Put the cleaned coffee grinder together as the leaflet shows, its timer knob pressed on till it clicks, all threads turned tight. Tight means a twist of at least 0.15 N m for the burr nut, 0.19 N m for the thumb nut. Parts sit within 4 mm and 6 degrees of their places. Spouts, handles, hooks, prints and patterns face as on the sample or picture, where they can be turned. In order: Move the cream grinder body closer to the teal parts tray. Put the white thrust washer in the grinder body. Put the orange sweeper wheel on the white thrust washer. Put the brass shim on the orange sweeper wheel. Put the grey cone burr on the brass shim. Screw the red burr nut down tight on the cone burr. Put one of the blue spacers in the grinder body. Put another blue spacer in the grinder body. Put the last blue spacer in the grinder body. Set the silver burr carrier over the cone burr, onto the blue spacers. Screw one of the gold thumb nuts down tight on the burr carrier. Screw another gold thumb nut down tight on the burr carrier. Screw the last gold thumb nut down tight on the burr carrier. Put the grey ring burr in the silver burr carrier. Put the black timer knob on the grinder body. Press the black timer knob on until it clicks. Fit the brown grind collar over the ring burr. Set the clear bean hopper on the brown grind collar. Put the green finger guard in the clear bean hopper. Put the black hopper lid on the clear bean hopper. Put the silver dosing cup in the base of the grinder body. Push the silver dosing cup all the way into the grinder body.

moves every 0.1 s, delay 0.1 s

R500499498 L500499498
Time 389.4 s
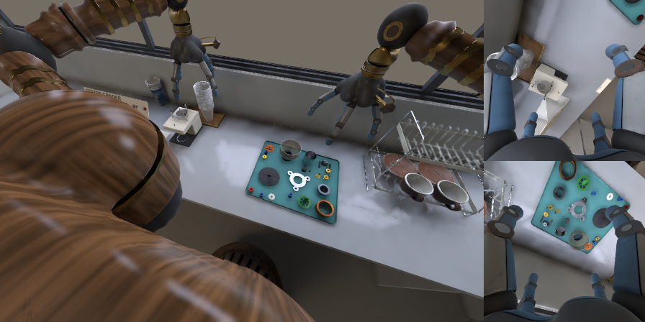C555 R591600362500600500418500558195t500390679i609500679m500609679r391500679e643545272 L450594417500600500582500443195t500610679i610500679m500390679r390500679e375538345

R500495498 L497501500
R501488497500501500500 L491504502
R504478492500503500500 L481510505500498500500
R509469485500505500500 L470516509500494500500
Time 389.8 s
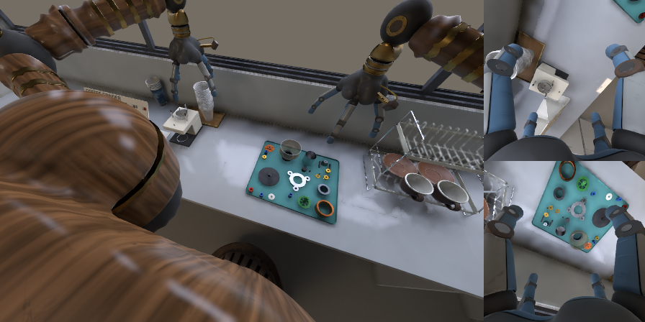C556 R591595361500600500420500560195t500390679i609500679m500609679r391500679e643543271 L445597419500600499583500443195t500610679i610500679m500390679r390500679e374540344

R516468475500506500500e510471477 L463520512501492500500e491512492
R524474465500506500500e516467464 L459522513501492500500e491512492
R529483458500506500500e520481460 L458523513501492500500e492515494
R531492456500506501500e522495459 L458523514501491501500e494516495
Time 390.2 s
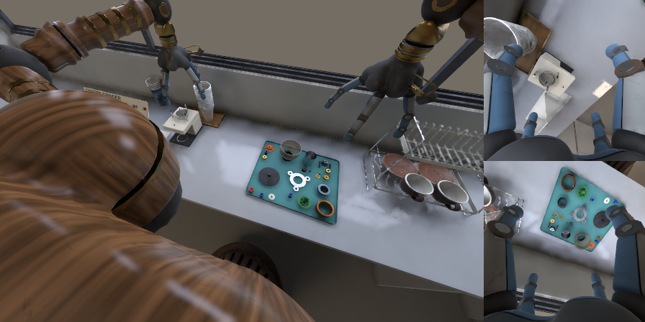C555 R601584347501600501425500567195t500390679i609500679m500609679r391500679e651532256 L428607426501600500589499454195t500610679i610500679m500390679r390500679e369546339

R531498456499506501500e521501458 L459526514501491501500e495516497
R531500456499506500500e519503458 L462530514500492500500e497517498
R530500456499506500500e517504457 L470531511501493500500
R530500456499506500500e515504456 L480531505501496501500
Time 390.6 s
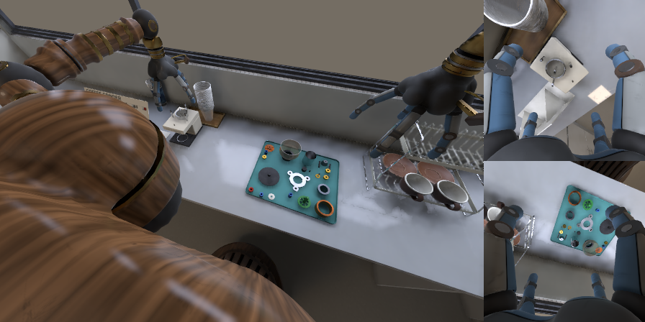C555 R614583328500600501432500573195t500390679i609500679m500609679r391500679e660532236 L411620432501600499594499466195t500610679i610500679m500390679r390500679e366553337

R530500455499507500500e512503456 L490523501501498501500
R529500454499507501500e510504454 L498514499
R527500453499506501500e508505453 L500505499
R525499452499506500500e505503453 L501501499
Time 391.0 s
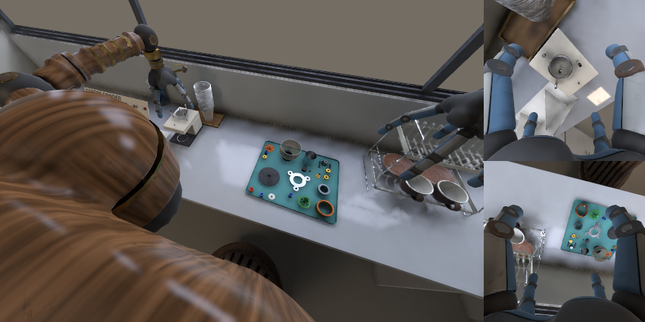C555 R627583309500600501440499580195t500390679i609500679m500609679r391500679e665534213 L409628433500600500595499467195t500610679i610500679m500390679r390500679e366557337

R522499451499506500500e499490448
R518500450499506500500e494483444
R514500449499506500500e493492446
R512500448500506500500e493503448
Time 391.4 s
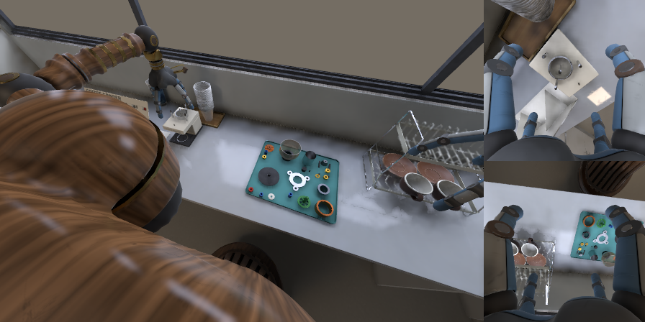C555 R635583287500600500448500585195t500390679i609500679m500609679r391500679e663530188 L408628434500600500594500467195t500610679i610500679m500390679r390500679e366557338

R511499448500506500500e491506449
R510500447499506501500e488506450
R508500447499506501500
R507500447499506500500
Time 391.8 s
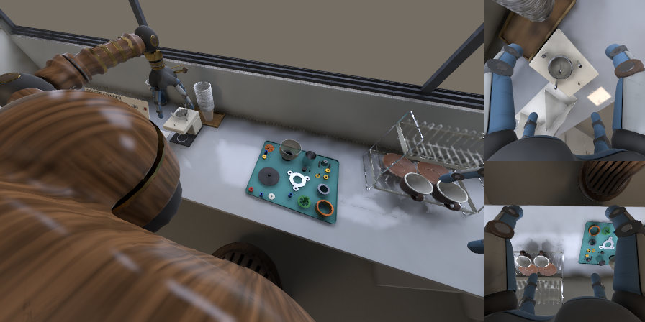C555 R639583265500600501456499590195t500390679i609500679m500609679r391500679e657534163 L409628434500600500594500467195t500610679i610500679m500390679r390500679e366558338

R507500447499506500500
R508499447499506500500e475508451
R508499449499506500500e473508454
R506500453499506500500e474510460
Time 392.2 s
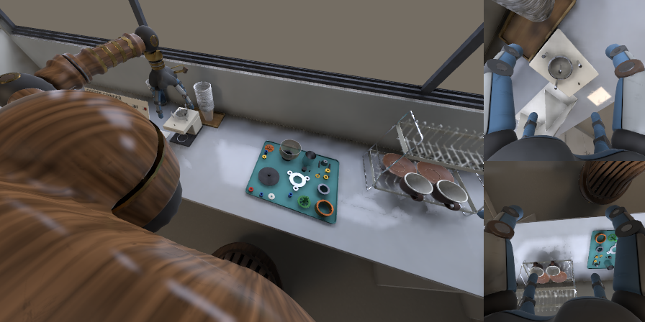C555 R642583242501600501465499594195t500390679i609500679m500609679r391500679e646538140 L409628434500600500594500467195t500610679i610500679m500390679r390500679e366557338

R505500463499505501500e479508470
R504500475499503501500
R503500486499502500500
hold
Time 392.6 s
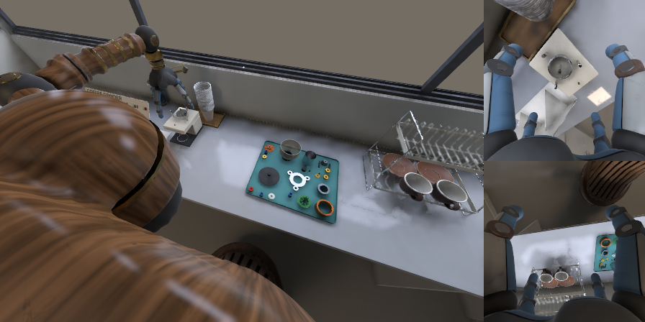C555 R644583230500600501470499595195t500390679i609500679m500609679r391500679e638542130 L409628434500600500594500467195t500610679i610500679m500390679r390500679e366558339

hold
hold
hold
hold
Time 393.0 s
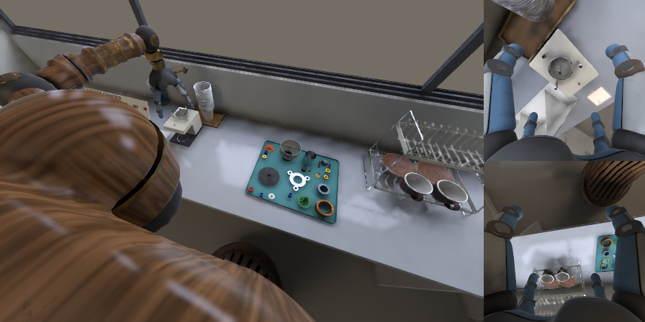C555 R644583230500600500470500595195t500390679i609500679m500609679r391500679e638541130 L409628434500600500594500467195t500610679i610500679m500390679r390500679e366557338

L500498498
R500500497 L500498497
L500498497
hold
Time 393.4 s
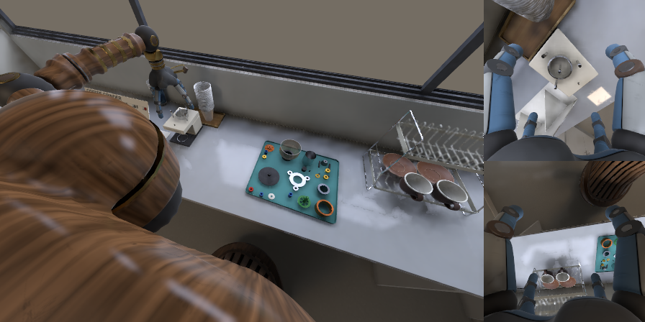C555 R644583230500600500470500595195t500390679i609500679m500609679r391500679e638542130 L409628434500600500594500467195t500610679i610500679m500390679r390500679e366557338

R500499498
hold
hold
L500505498
L501514498
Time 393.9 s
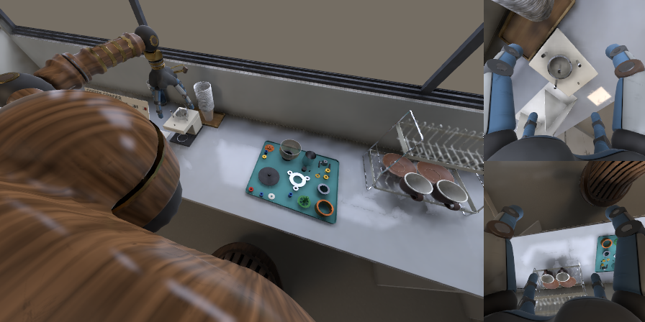C555 R644583230500600500470500595195t500390679i609500679m500609679r391500679e638542130 L409629434500600500594500467195t500610679i610500679m500390679r390500679e366558338

L502525499
L503533499
L502536499e502517502
L501534499
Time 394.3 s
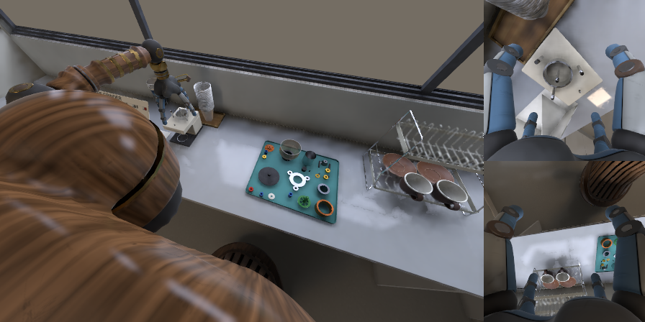C555 R644583230500600500470500595195t500390679i609500679m500609679r391500679e638542130 L410643434500600500595500467195t500610679i610500679m500390679r390500679e367566339

L500526498
L500519498
R500500498 L500515499
L500514499
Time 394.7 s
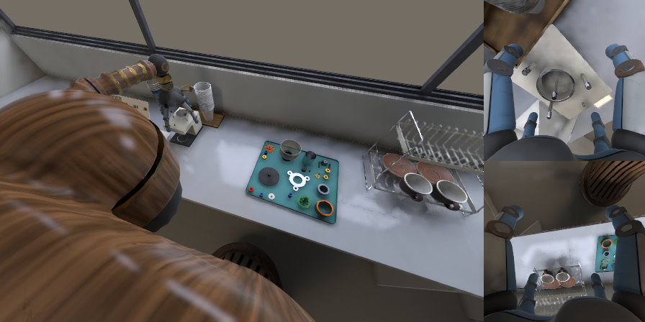C555 R644583230500600500470500595195t500390679i609500679m500609679r391500679e638542130 L410653434500600500595500467195t500610679i610500679m500390679r390500679e367572339

L500513499
L500511498
L500506498
L500501499
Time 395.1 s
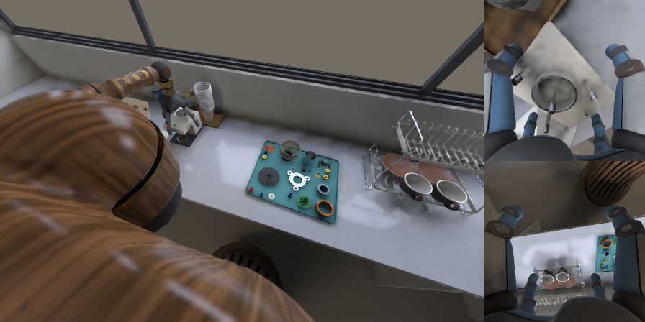C555 R644583230500600500470500595195t500390679i609500679m500609679r391500679e638542130 L410658433500600500594500467195t500610679i610500679m500390679r390500679e367575339

hold
Lt500498500m500502500r502500500
Lt500495500m500505500r505500500
Lt500495500m500505500r505500500
Lt500496500m500504500r504500500
Lt500497500m500504500r504500500
Lm500504500r504500500
Lt500498500m500504500r504500500
Lt500498500m500504500r504500500
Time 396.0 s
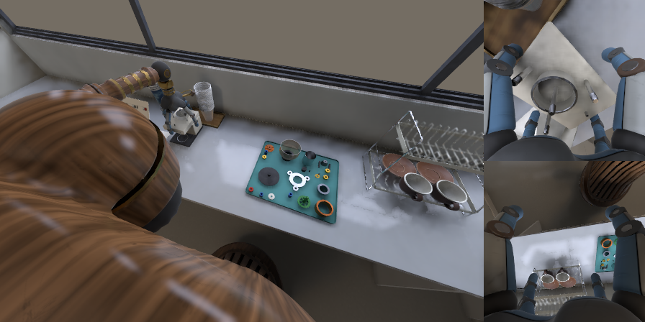C555 R644583230500600500470500595195t500390679i609500679m500609679r391500679e638542130 L410659434500600500595500467179t500601679i610500679m500402679r402500679e367575339

Lt500498500m500504500r504500500
Lt500498500m500504500r504500500
Lt500497500m500504500r504500500
Lm500504500r504500500
Lt500498500m500504500r499500500
Lt500498500m500504500
Lt500498500m500504500
Lt500498500m500504500
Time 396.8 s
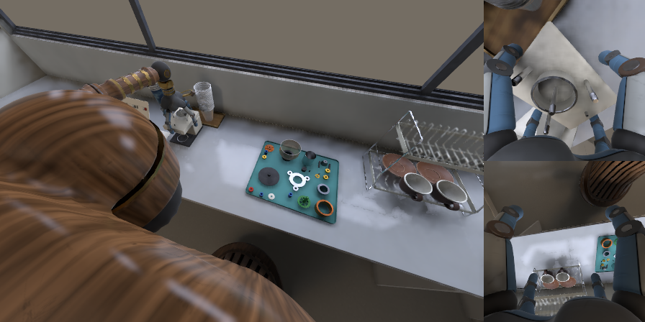C555 R644583230500600500470500595195t500390679i609500679m500609679r391500679e638542130 L410659434500600500595500467163t500595679i610500679m500412679r404500679e367575339

Lt500498500m500504500
Lm500504500
Lt500499500m500504500
Lt500499500m500504500
Lt500499500m500504500
Lt500499500m500504500
Lt500504500m500505500
Lm500505500
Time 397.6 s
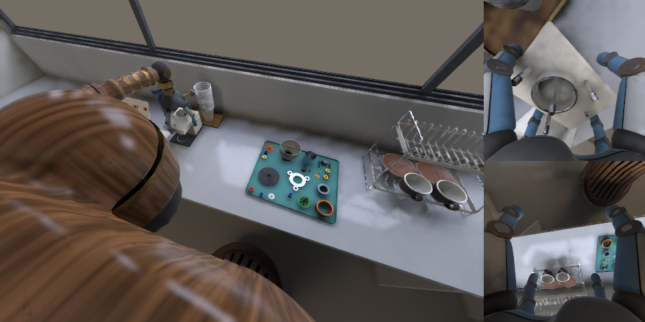C555 R644583230500600500470500595195t500390679i609500679m500609679r391500679e638542130 L410659434500600500595500467153t500592679i610500679m500419679r404500679e367575339

Lm500505500
Lm500505500
Lm500505500
Lm500505500
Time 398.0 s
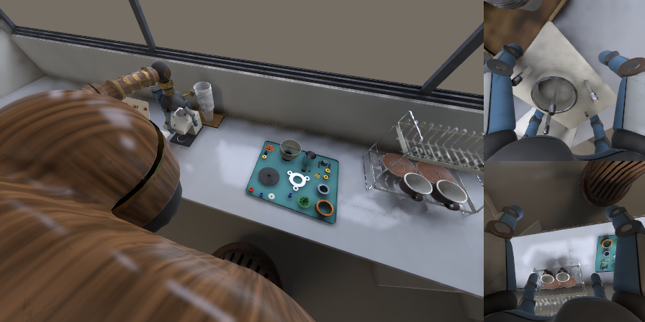C555 R644583230500600500470500595195t500390679i609500679m500609679r391500679e638542130 L410659434500600500595500467151t500596679i610500679m500425679r404500679e367575339

Lt500499500m500501500
Lt500490501i486500504m500512499r513500502
Lt500476501i464500508m500531495r534500502
Lt500463499i443500505m500549487r555500497
Lt500466496i436499502m500554482r561499493
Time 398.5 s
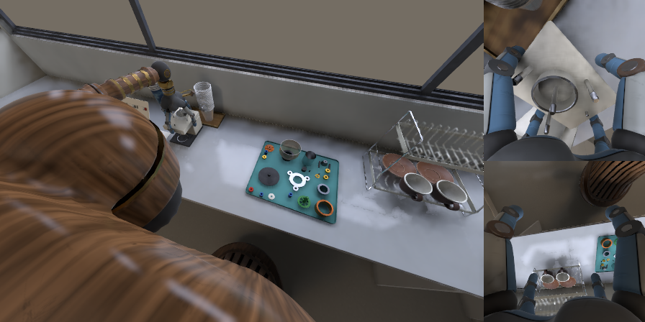C555 R644583230500600500470500595195t500390679i609500679m500609679r391500679e638542130 L409658434500600500594500467131t500580680i604502680m500430679r407501680e368575339

Lr562498493
Lt500472497
hold
hold
hold
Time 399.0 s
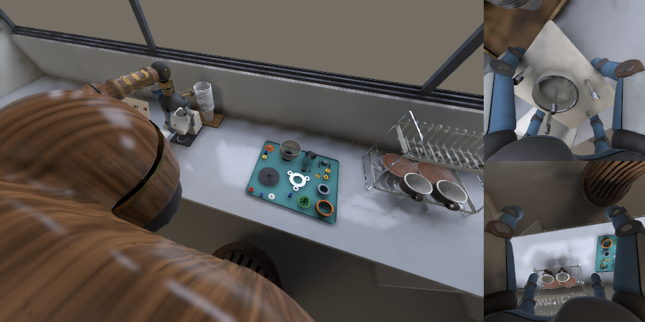C555 R644583230500600500470500595195t500390679i609500679m500609679r391500679e638542130 L409658434500600500594500467129t500579680i603501681m500430679r407501680e368575339

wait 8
Li438498501r562497492
hold
hold
hold
L502496497e500496501
L502493497e500493502
L502489498
L502484497
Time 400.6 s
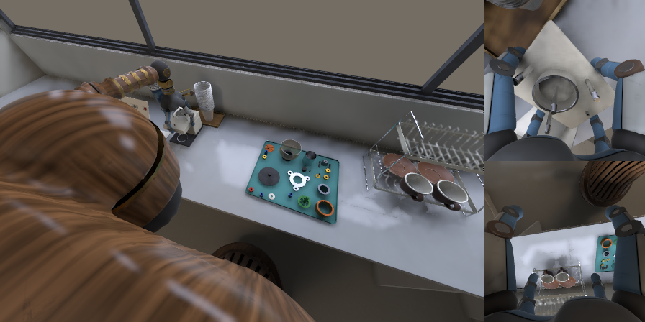C555 R644583229500600500470500595195t500390679i609500679m500609679r391500679e638541129 L410658433500600500594500467129t500579680i603501681m500430679r407501680e368573338

L502476497t500471496i438499501r561499493
L501469498
L501466500
L501458499
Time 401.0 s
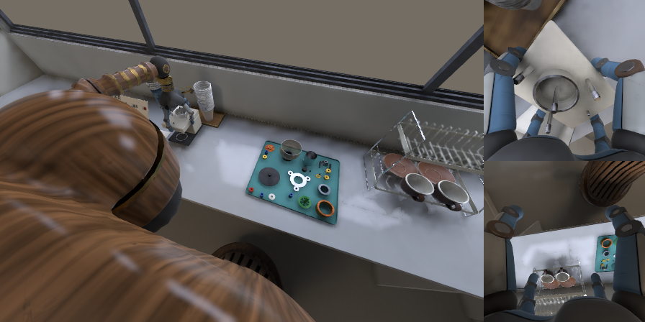C556 R644582229500600500470500595195t500390679i609500679m500609679r391500679e638542128 L410652432499600498595500467129t500580680i602502681m499431679r407503680e368570338

L501467498e498489499
Le498495498
L500490498e499499499
Le498499497
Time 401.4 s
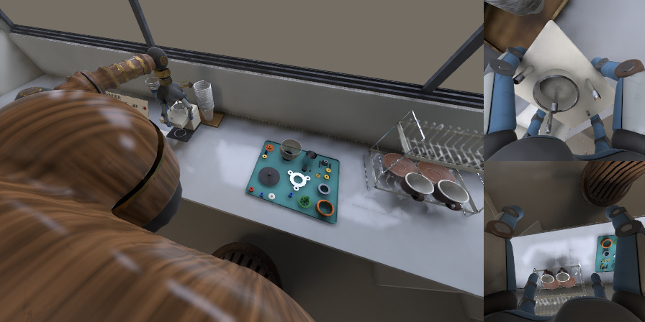C555 R644582229500600500470500595195t500390679i609500679m500609679r391500679e638542128 L410647432499600497594500467129t500580680i602502681m499432679r407503680e368568339

Le498500497
Le497499496
Le498498498
Le498497498
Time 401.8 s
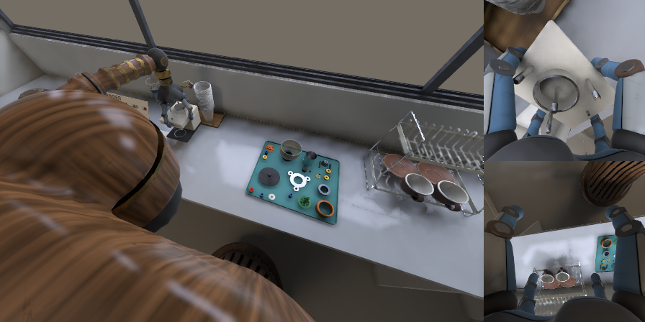C556 R644583229500600500470500595195t500390679i609500679m500609679r391500679e638542128 L410647432499600498594500467129t500580680i602502681m499432679r407503680e368568338

Le498496498
Le498500497
Le498500497 B500494503
Le498497498 B500484507
